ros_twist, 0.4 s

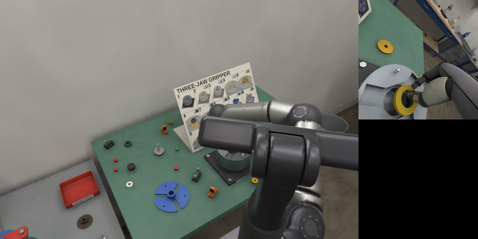R 460 -338 961, 0 0 -100, -49 -87 0, 0, tips 13 30 104, 14 46 105, 5 38 52, -9 36 46. Base. Camera -79 202 1721, 69 -35 -64, -49 -87 -5

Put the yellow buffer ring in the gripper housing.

twist: {linear: {x: 0.001, y: -0.002, z: -0.006}, angular: {x: -0.03, y: 0.03, z: 0.00}}
gripper: {position: 0.000}
thumb: {thumb_x: 0.000, thumb_y: 0.000, thumb_z: 0.000}
index: {index_x: 0.000, index_y: 0.000, index_z: 0.000}
middle: {middle_x: 0.000, middle_y: 0.000, middle_z: 0.000}
ring: {ring_x: 0.000, ring_y: 0.000, ring_z: 0.000}
cmd_vel: {linear: {x: 0.000, y: 0.000}, angular: {z: 0.000}}
